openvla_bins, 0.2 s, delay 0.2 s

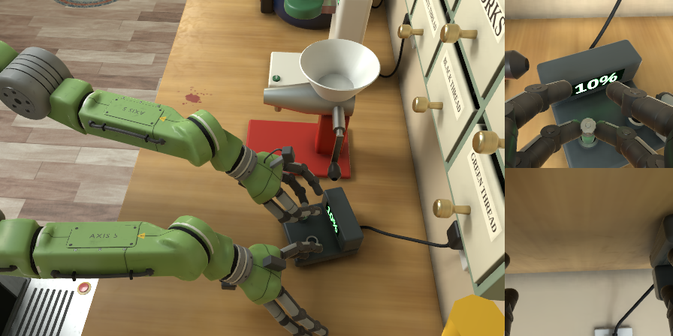R 103 213 757, 79 38 47, 3 -81 59, 126, tips 18 -74 147, 18 74 147, -18 74 147, -18 -74 147. L 108 68 824, 78 47 41, -15 79 -60, 27, tips 18 22 147, 18 -22 146, -18 -12 143, -18 12 143. Camera 778, -1 -61 -79

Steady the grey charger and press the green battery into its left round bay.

128 128 128 128 128 128 255 128 128 128 128 128 128 128 128 128 128 128 128 128 129 129 128 128 128 56 128 128 128 128 128 128 128 128 128 128 128 128
